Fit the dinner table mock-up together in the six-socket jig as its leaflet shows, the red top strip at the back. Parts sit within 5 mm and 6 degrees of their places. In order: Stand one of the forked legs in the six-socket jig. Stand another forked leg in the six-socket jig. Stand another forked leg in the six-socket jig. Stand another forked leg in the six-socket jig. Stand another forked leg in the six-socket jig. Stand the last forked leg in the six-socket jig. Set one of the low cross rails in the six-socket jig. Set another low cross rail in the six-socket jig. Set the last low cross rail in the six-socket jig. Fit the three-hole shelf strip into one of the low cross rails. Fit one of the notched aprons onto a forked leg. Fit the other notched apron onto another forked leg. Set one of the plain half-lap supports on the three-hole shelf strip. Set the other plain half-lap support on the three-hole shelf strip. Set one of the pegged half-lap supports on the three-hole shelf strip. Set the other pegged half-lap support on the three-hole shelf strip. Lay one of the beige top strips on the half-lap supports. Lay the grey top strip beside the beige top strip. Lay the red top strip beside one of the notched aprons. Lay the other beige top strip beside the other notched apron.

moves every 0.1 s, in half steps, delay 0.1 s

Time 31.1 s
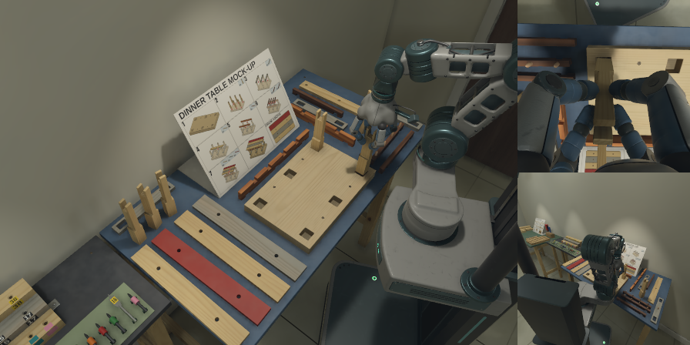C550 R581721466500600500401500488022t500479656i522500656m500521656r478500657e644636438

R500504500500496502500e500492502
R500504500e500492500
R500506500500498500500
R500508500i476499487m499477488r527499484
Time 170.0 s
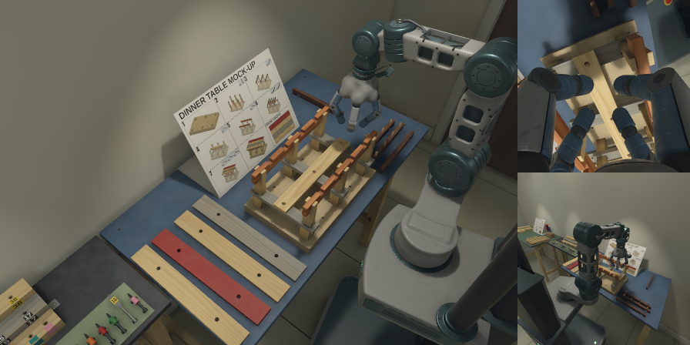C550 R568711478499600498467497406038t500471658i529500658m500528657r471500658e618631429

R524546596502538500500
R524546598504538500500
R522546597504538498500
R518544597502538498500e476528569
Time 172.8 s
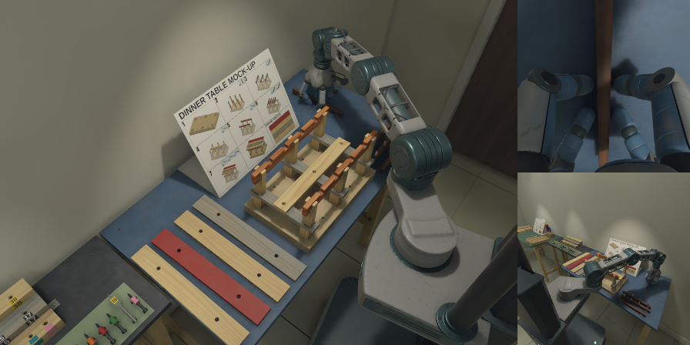C550 R554761556500600501400500490038t500471658i529500658m500528657r471500658e578682489

hold
Rt500507500i494500500m500494500r507500500
Rt500513500i488500500m500488500r513500500
Rt500513500i488500500m500488500
Rt500503498i496500498m500496498r505500498
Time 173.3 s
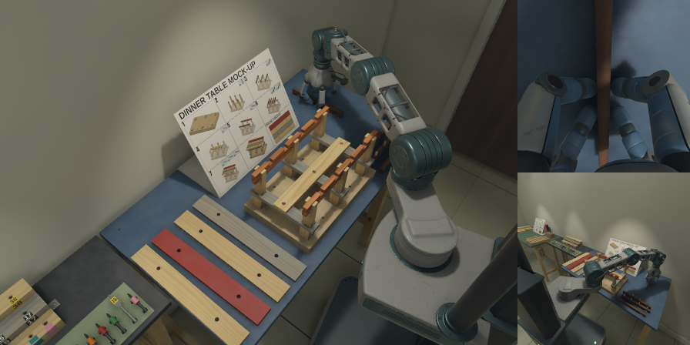C550 R554760556500600501400500490022t500480659i522500658m500521658r479500659e578682489

Rt500507495i489500494m500489494r511500493
Rt500512492i481500488m500480488r520500488
Rt500515492i478500487m500477487r523500487
Rr521500488
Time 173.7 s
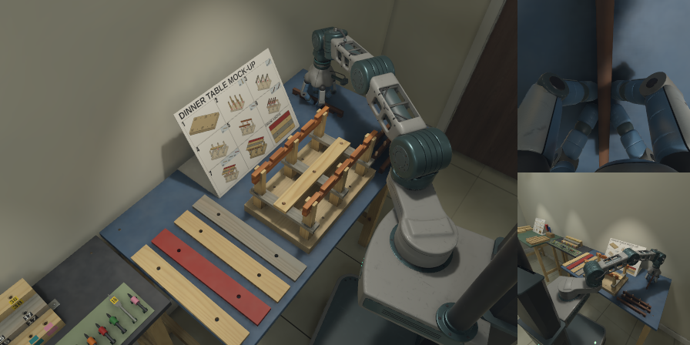C550 R554761556500600501400500490019t500481656i520500656m500520657r481500657e578682489

Ri480500489
R500494500
R500486498t500512494
R500466492
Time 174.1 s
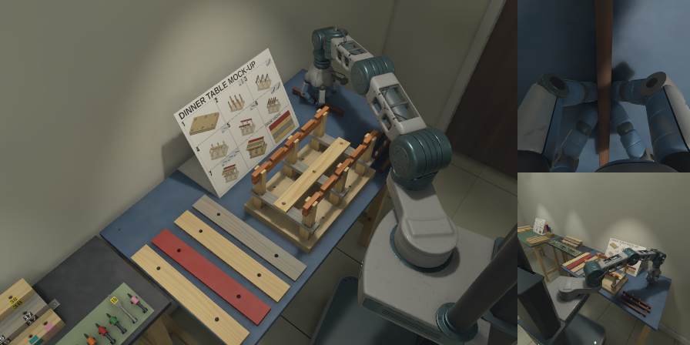C550 R554759556500600501400500490018t500482656i519500656m500520656r482500656e578681489

R499446482e511458487
R496428462e518432471
R496422440e523414457
R494418426e525410445
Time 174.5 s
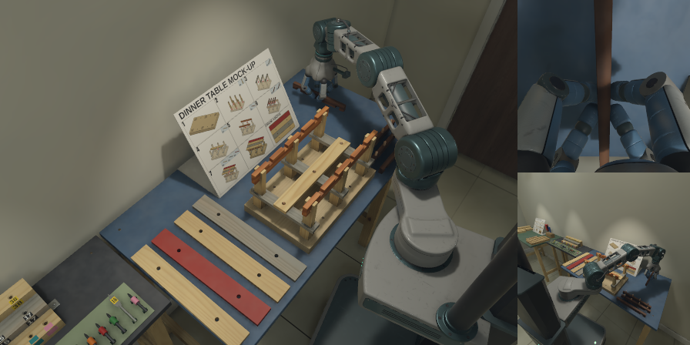C550 R553746549500600501400500490018t500482656i519500656m500520656r482500656e582668483

R495420422
R495422422
R495422422
R495422422
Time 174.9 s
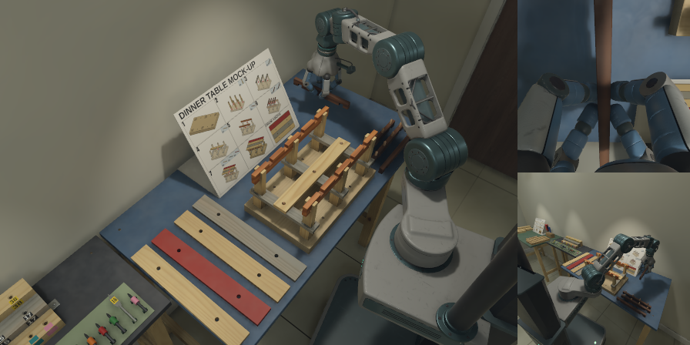C550 R552732535500600502400500490018t500482656i519500656m500520656r482500656e586655473

R493422421
R493422421
R493424421
R493430419
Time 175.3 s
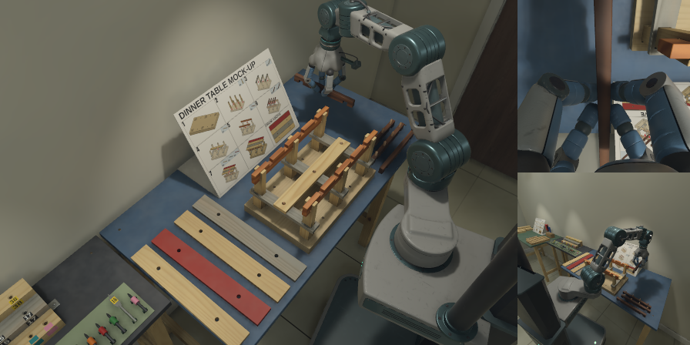C550 R551715518500600502400500490018t500482656i519500656m500520656r482500656e591642460

R493440413i480501489m500478487r520501489
R492460403
R492480395
R492494391
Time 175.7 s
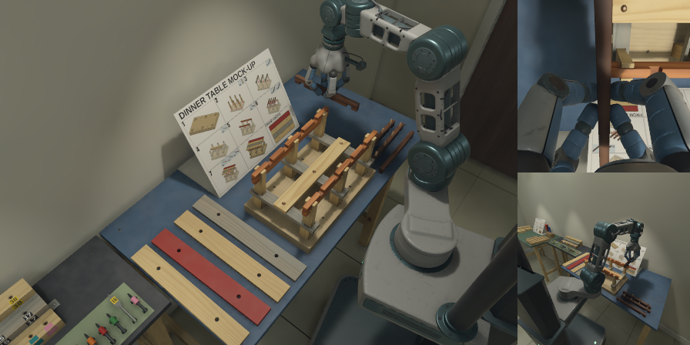C550 R550705500500600502400500490018t500482656i519500656m500519656r482500656e596635446

R492498391
R491500389
R490500391
R490506395
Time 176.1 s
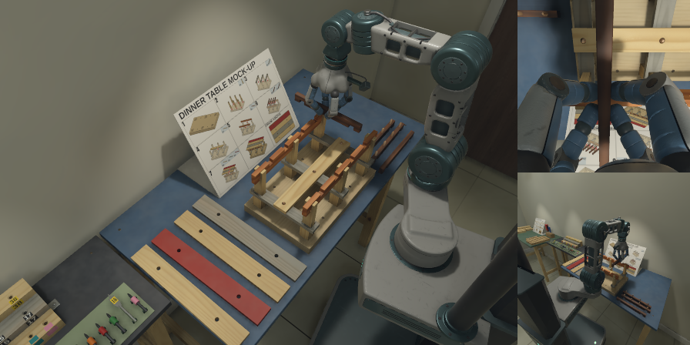C550 R548705477500600502400500490018t500482656i520500656m500519656r482500656e604631434

R491514407
R494524432
R494532458496500500500
R497524482
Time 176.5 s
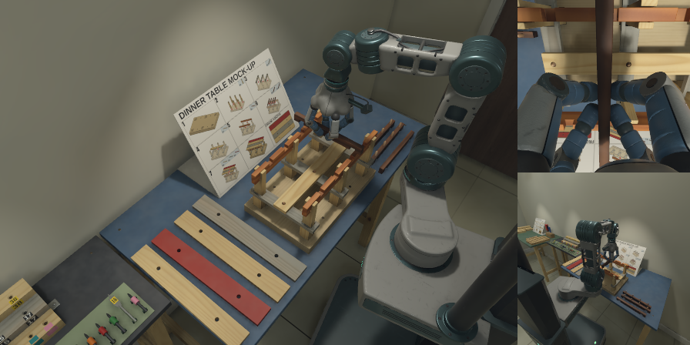C550 R547709459500600501400500490018t500482656i520500656m500519656r482500656e611630428

hold
hold
hold
R498502500
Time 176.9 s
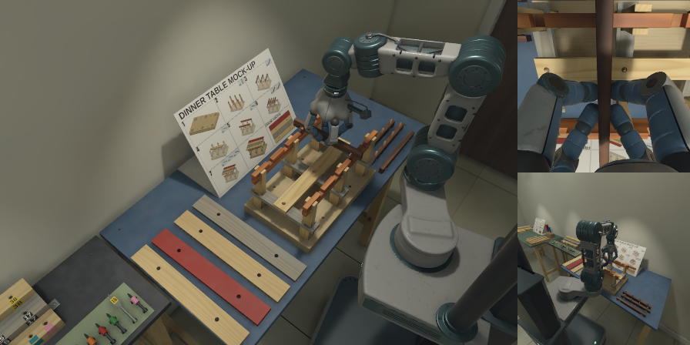C550 R547710459500600500400500490018t500482656i520500656m500519656r482500656e610630428

R498504500498500502500
R498506500
R500506500498500502500
R500508500496498502500e504500508
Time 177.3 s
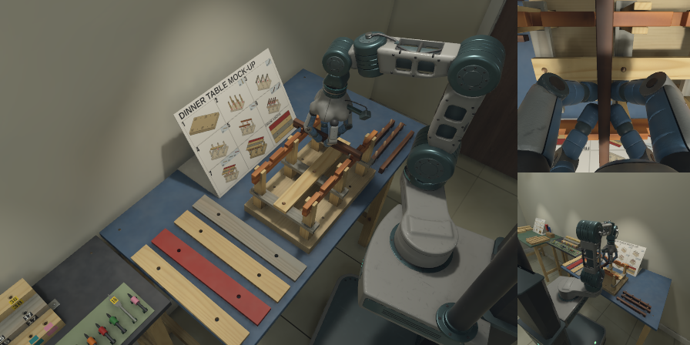C550 R546711459499600499400499490018t500482656i520500656m500519656r482500656e610630428

R500508500
R502510502498500502500
R498510500t500511495i479501489m501477487r520501489
R500512500
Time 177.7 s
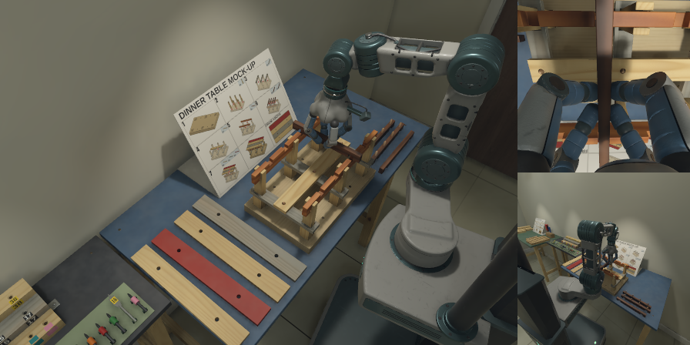C550 R546713459498600497401498490018t500482656i520500656m500519656r482500656e610630429

R502510500i479501489m501477487r520501489
R500510500i479501489m501477487r520501489
R498512500i479501489m501477487r520501489
R500512500i479501489m501477487r520501489
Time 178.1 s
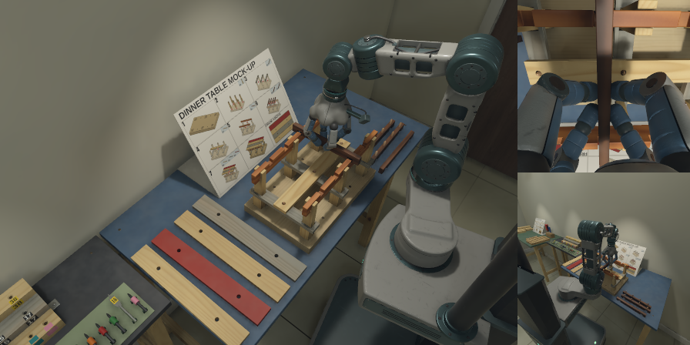C550 R546716459498600497401497490019t500482656i520500656m500519656r482500656e610630429

R500510500i479501488m501477487r520501489
R500510500i479501488m501477487r520501489
R500512500i479501488m501477487r520501489
R500512500i479501489m501477487r520501489
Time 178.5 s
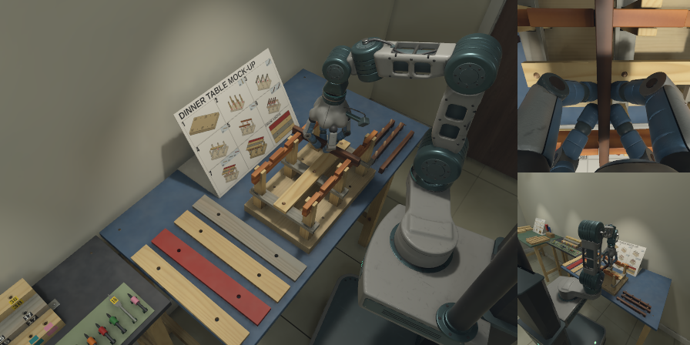C550 R546718459498600497401497490019t500482656i519500656m500519656r482500656e609630430

R500512500i479501489m501477487r520501489
R500508500i479501489m501477487r520501489
R500500500i479501488m501477487r520501489
Ri479501488m501477487r520501489
Ri479501488m501477487r520501489
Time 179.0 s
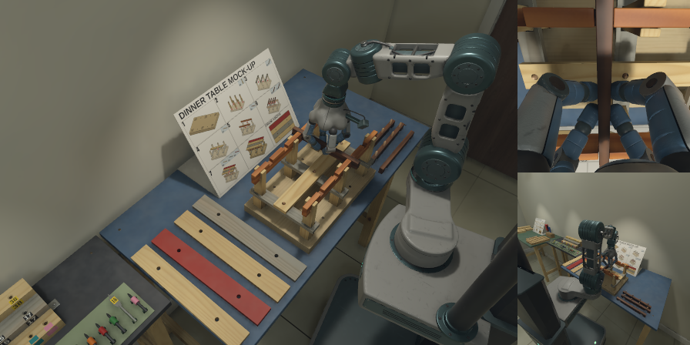C550 R546720459498600497401497490019t500482656i520500656m500519656r482500656e609631430

Ri479501488m501477487r520501489
Ri479501488m501477486r520501489
Ri479501488m501477486r520501489
Rt500510495i480501489m501478487r519501489
Rt500505498i490501496m501489495r509501496
Rt500499500i501500500m500501500r499500500
Rt500498500i502500500m500502500r498500500
Rt500496500i504500500m500504500r496500500
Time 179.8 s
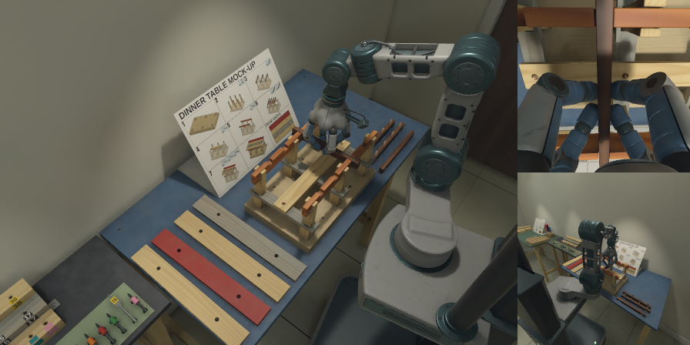C550 R546720459498600497401497490020t500481656i520500657m500520657r481500657e609631430

Rt500493500i507500500m500506500r492500500
Rt500491500i508500500m500508500r491500500
Rt500494501i505500501m500506501
Rm500502501r497500501
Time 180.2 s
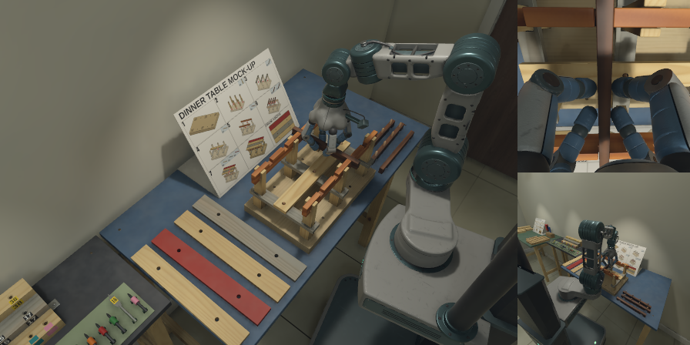C550 R546720459498600497401497490033t500474656i527500657m500526657r474500657e608631430

R500482500
R502454500
R506438508500506500500
R513440521500514500500
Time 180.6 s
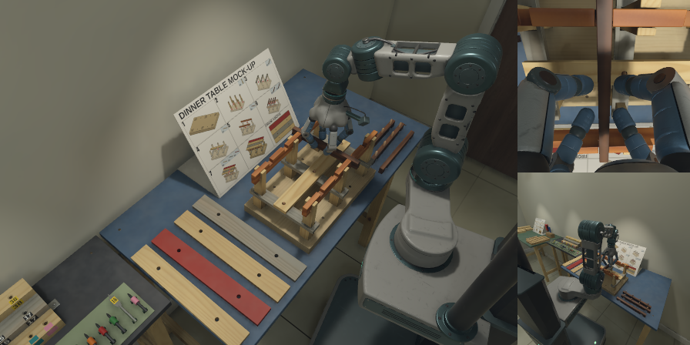C550 R547714459497600497401497490039t500471657i529500658m500529658r471500658e611630429

R520458533500522500500
R529478544500530500500
R537496550500536498500
R541508553500538498500
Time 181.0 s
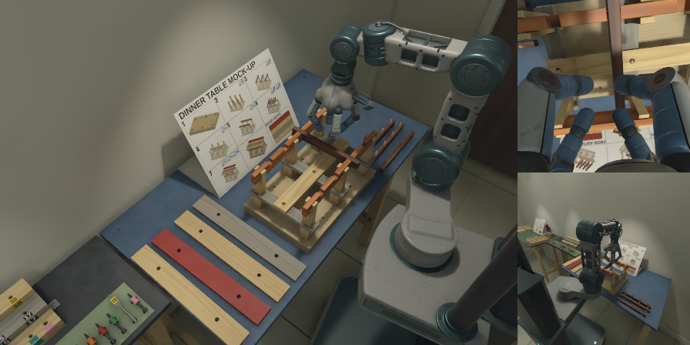C550 R551706466497600498400497508038t500471657i529500658m500529658r471500658e613630428

R543516549500538498500
R547522547500538498500
R550524543500538498500
R550524541502538498500
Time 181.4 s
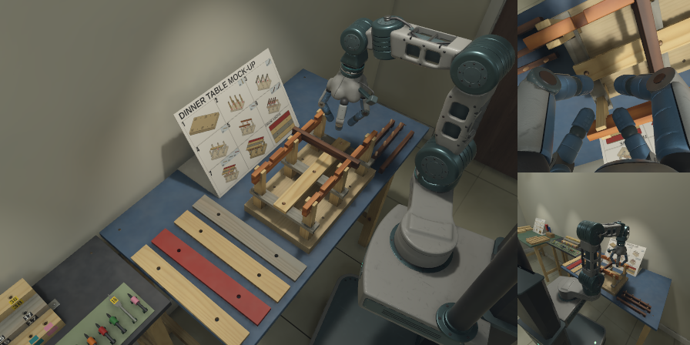C550 R561710477498600498407499535038t500471657i529500658m500529658r471500658e614630430

R552524537502538500500
R556526533500538500500
R558528531500538498500
R558532527500538498500
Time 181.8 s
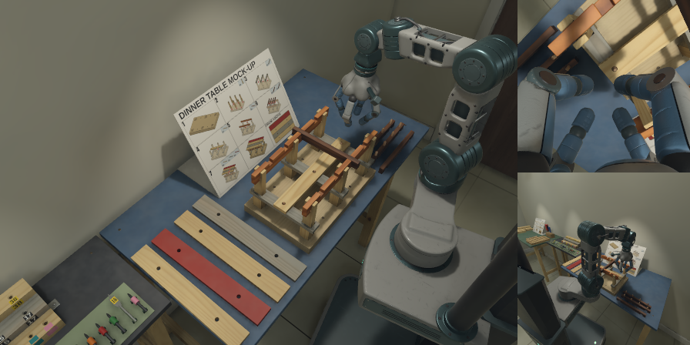C550 R572715484497600498420499560038t500471657i529500658m500529658r471500658e616631430

R561538522502536498500
R563544518502536498500
R563546514500538498500
R564546510500538498500e520504507
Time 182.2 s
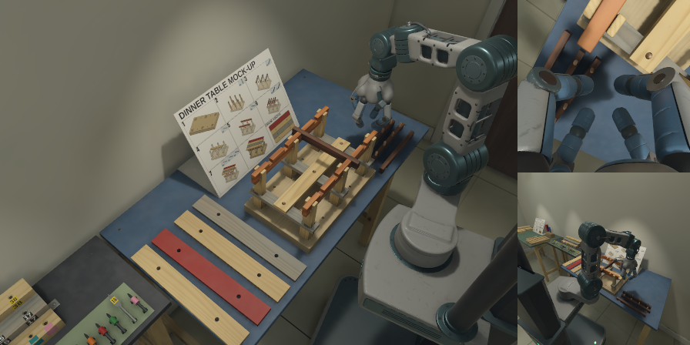C550 R585724489498600499439500579038t500471657i529500658m500529658r471500658e618631431

R566548506502538498500
R566548502502538500500
R564548500500538500500
R564548498500536498500
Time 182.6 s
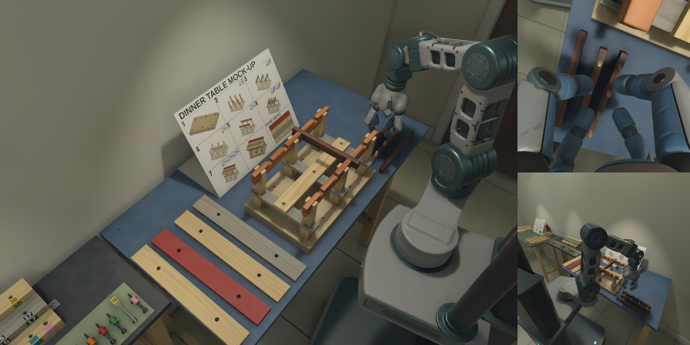C550 R597733490499600500460500592038t500471657i529500658m500529658r471500658e622631432

R562552494500534498500
R555560491502532498500
R540564494500524500500
R520562497500512500500
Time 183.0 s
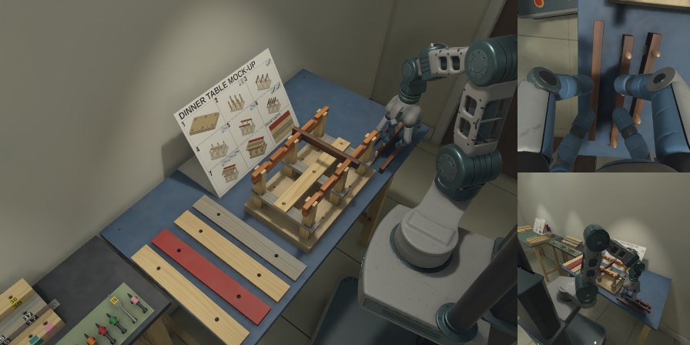C550 R611746489500600500487500599038t500471657i529500658m500529658r471500658e624633438

R506544498
hold
R500502498
hold
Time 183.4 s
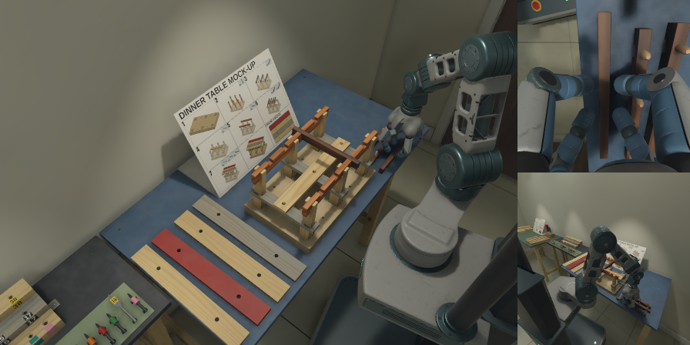C550 R613753489500600500490500600038t500471657i529500658m500529658r471500658e623634442

hold
R500516502
R498530502502502498500
R498532500
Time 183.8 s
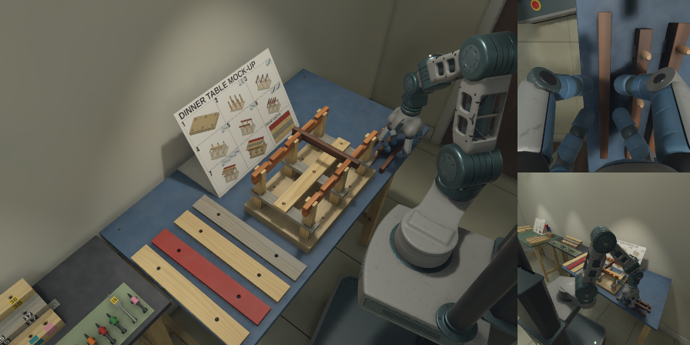C550 R613755489500600500490500600038t500471657i529500658m500529658r471500658e623635444

R498524500
R500512500
R500504500
hold
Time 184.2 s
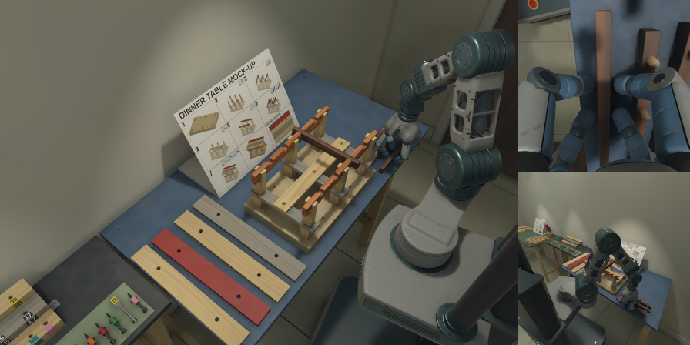C550 R613760489500600501491499600038t500471657i529500658m500529658r471500658e622636447

hold
hold
Rt500512500i488500500m500488500r512500500
hold
Rt500512500i487500500m500488500r512500500
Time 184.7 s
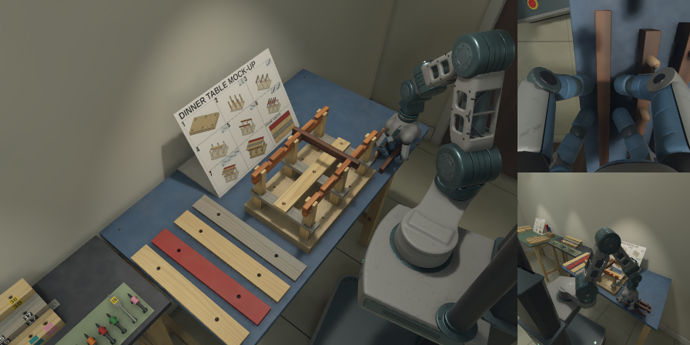C550 R613760489500600501491499600035t500473658i528500658m500527658r472500658e622636447

Rt500503498i494500497m500493497r506500497
Rt500508494i486500491m500485491r514500491
Rt500513491i478500486m500477485r522500486
hold
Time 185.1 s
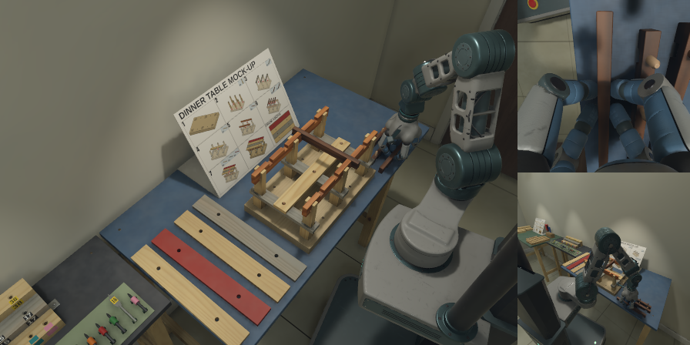C550 R613760489500600501491499600020t500480657i519500657m500519657r480500657e622636447

Rt500513493
R500496500
R500492500
R500476500
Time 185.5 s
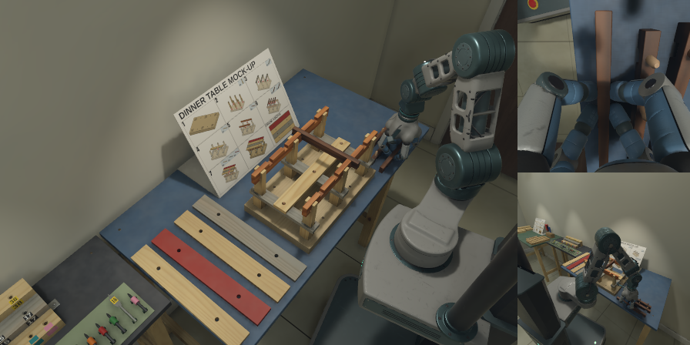C550 R613759489500600501491499600019t500481656i519500656m500519657r481500657e622636446

R498452502
R492430506500496500500
R479414515500490500500
R460414528498482500500
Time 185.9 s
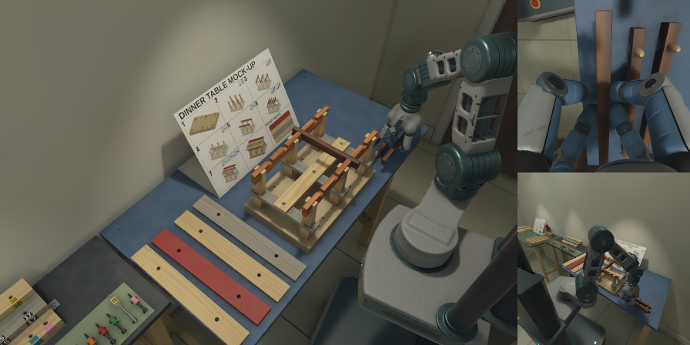C550 R611748490500600501489499599019t500481656i519500656m500519657r481500657e623633440

R440424539498472500500e486498497
R423436544498466500500e477502517
R415440543500464500500
R412442537500462500500
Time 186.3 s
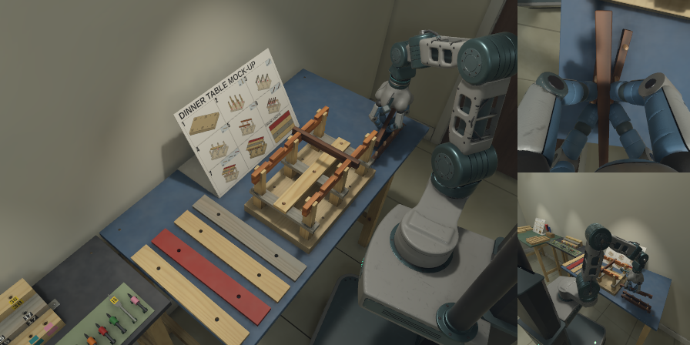C550 R599732497500600500469500595019t500481656i519500656m500519657r481500657e621632437

R410442531500462500500
R409442517500464500500
R408442503500464500500
R411442481500462500500
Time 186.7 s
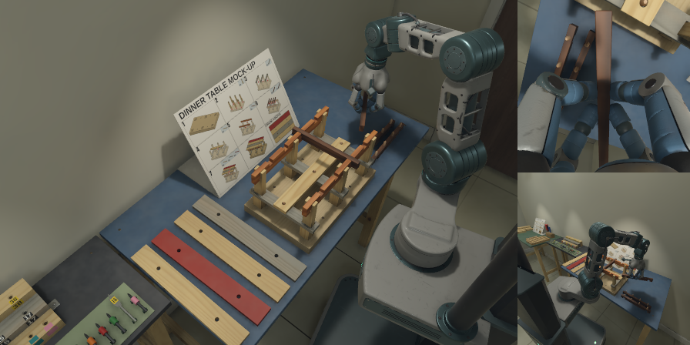C550 R580720502500600501445500583019t500481656i519500656m500519657r481500657e612633441

R418442461500462500500
R429444442500464500500
R440448428498464500500
R453460419498462500500
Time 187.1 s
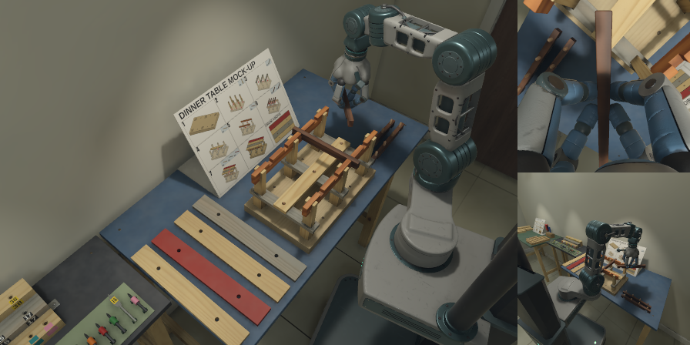C550 R562707491500600501422500563019t500481656i519500656m500519657r481500657e607631436

R461476414498462500500
R465488410498462500500
R467496408500462500500
R469500408500464500500
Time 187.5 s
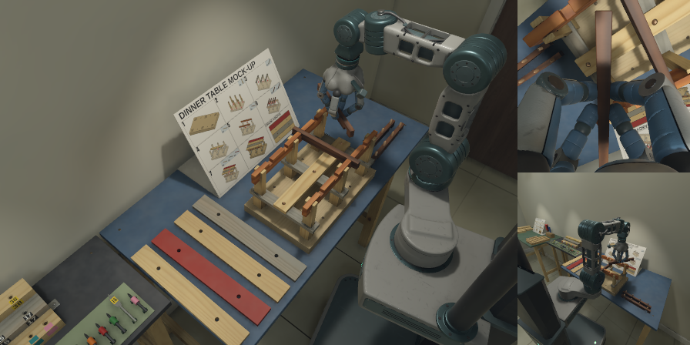C550 R555703475500600501409500542019t500481656i519500656m500519657r481500657e610630430

R471500408498464500500
R467500408498462500500
R463500410498462500500t500512494i481499489m499479487r521499488
R457504415498464500500i481499489m499479487r521499488
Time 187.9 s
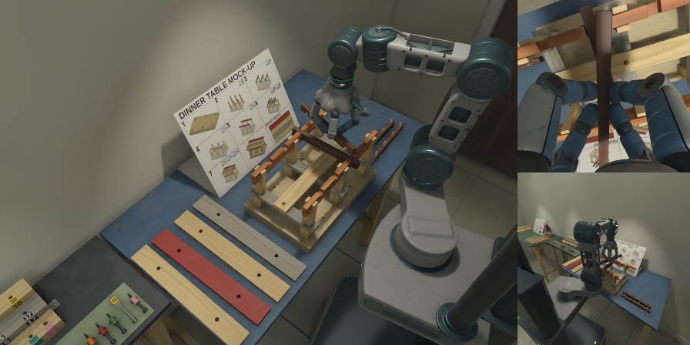C550 R548703456500600501401500516019t500481656i519500656m500519657r481500657e614631426

R452510425498466500500i481499489m499479488r521499488
R455520443498472500500i481499489m499479488r521499488
R468532464498480500500i481499489m499479488r521499488
R483530481498488500500i481499489m499479488r521499488
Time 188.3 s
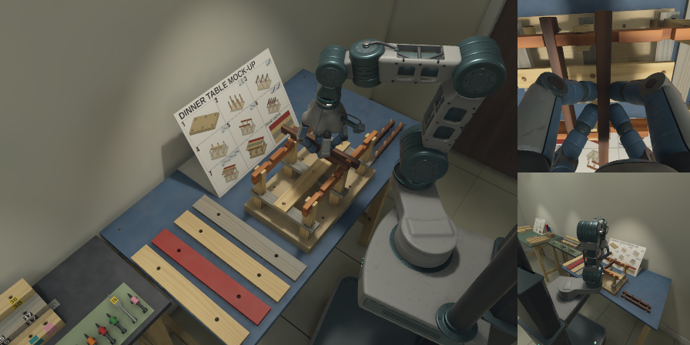C550 R539707441501600501400501492019t500481656i519500656m500519656r481500656e609631428

R492516494i481499489m499479488r521499488
Ri481498489m499479488r521498488
Ri481498490m499479488r521498488
Ri481498490m499479488r521498488
